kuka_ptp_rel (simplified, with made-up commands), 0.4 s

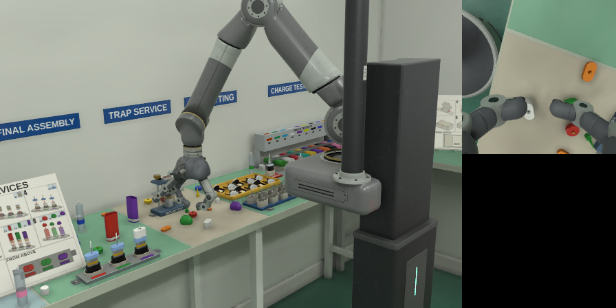R joints -29 32 0 120 -9 30 6, 477 228 890, 5 1 -100, 96 29 6, 26, tips 0 -26 158, 30 125 157, 0 23 160, -30 123 158. Torso joints 797. Base. Camera -697 1140 1434, 71 -66 -24, -68 -73 -3

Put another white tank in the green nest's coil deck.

PTP_REL {A1 8.55, A2 2.47, A3 1.96, A4 3.36, A5 0.49, A6 -7.58, A7 -7.84}
GRIP(25.8)
